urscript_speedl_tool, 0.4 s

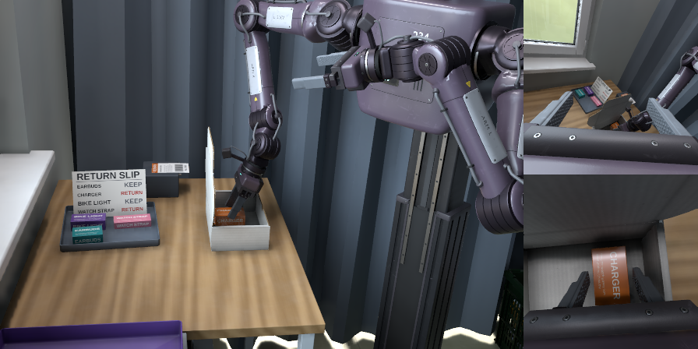R -45 748 1515, -41 91 -6, -14 0 99, 63. L 117 274 1205, -82 27 51, 46 -22 86, 110. Base. Camera 792, 2 39 92, 100 -6 0

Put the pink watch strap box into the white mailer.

speedl(in_tool([0.033, 0.085, -0.154, 0.06, -0.10, -0.12]), a=5) # right
rq_move(123) # right
speedl(in_tool([0.000, 0.001, -0.001, 0.00, 0.00, 0.00]), a=5) # left
rq_move(0) # left
set_base([0.000, 0.000, 0.000])
